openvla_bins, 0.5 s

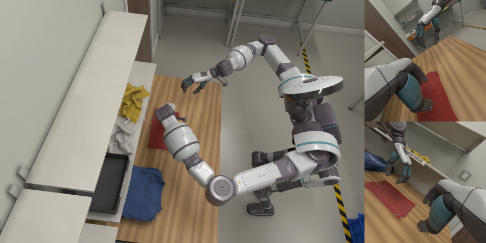R 48 -193 1691, -48 56 67, -86 -17 -48, 55, tips 21 20 153, 30 96 155, 5 96 155. L -73 -8 1580, -6 55 83, -3 83 -56, 56, tips 21 -20 153, 30 -95 155, 5 -96 155. Base. Camera 2194, 7 -58 -81

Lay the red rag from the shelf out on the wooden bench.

128 128 128 128 128 128 119 128 128 128 128 128 128 128 128 128 117 135 153 123 127 135 120 128 128 128 128 128 128 128 128 128 128 128 128
